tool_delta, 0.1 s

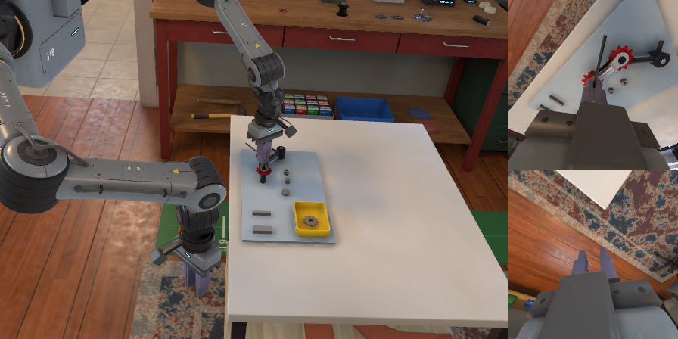R -62 874 770, 0 100 0, 72 0 -69, 25. L 88 889 1281, 0 100 0, 79 0 61, 3. Base. Camera 984, 4 59 81, 100 -7 0

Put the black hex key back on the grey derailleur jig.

R500500500 L500500493500500497497 B500500500
